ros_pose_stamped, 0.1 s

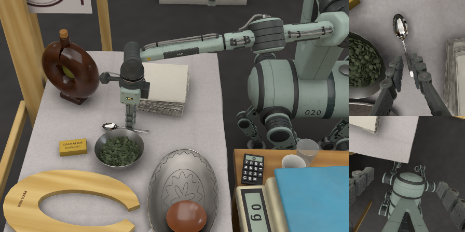R 474 81 1002, 0 0 -100, 0 -100 0, 116. L 706 440 798, 7 -1 -100, -9 -100 0, 17. Camera 587 1387 1814, 0 -69 -72, -100 -1 1
right_pose: {position: {x: 0.4741, y: 0.0814, z: 1.0023}, orientation: {x: -1.000, y: 0.000, z: 0.000, w: 0.001}}
right_gripper: {position: 0.1160}
left_pose: {position: {x: 0.7056, y: 0.4403, z: 0.7984}, orientation: {x: 0.998, y: -0.046, z: 0.035, w: 0.002}}
left_gripper: {position: 0.0170}

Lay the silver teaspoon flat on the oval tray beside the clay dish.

right_pose: {position: {x: 0.4743, y: 0.0815, z: 1.0021}, orientation: {x: -1.000, y: 0.000, z: 0.000, w: 0.001}}
left_pose: {position: {x: 0.7048, y: 0.4397, z: 0.7824}, orientation: {x: 0.998, y: -0.046, z: 0.035, w: 0.002}}
